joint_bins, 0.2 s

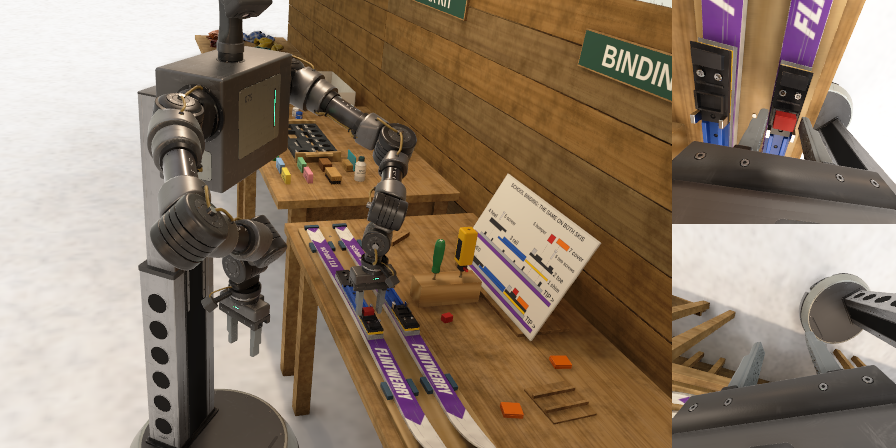R joints 77 56 -121 135 -63 -34 -89, 282 -340 953, 0 0 -100, -95 31 0, 58. L joints 72 -3 -108 74 -69 -13 116, 466 -2 902, 0 0 -100, -79 -61 0, 44. Torso joints 914. Base. Camera 841 -1385 1836, -30 85 -44, 93 37 8

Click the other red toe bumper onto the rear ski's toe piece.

128 128 128 127 128 129 127 134 128 128 128 126 128 129 127 101 128 128 128 128
